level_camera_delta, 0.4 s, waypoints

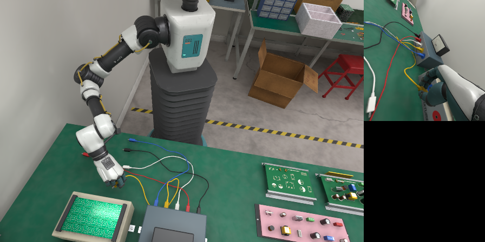R -201 781 285, 0 98 -20, 76 -13 -64, 8, tips 15 35 124, 23 59 125, 7 59 125, -10 43 56, -22 42 51. Base. Camera 870, 6 78 62, 100 -8 0

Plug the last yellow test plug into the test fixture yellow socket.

R525499510498461498492t502525489i498488495m499486493r500500500l501499500 B500500500
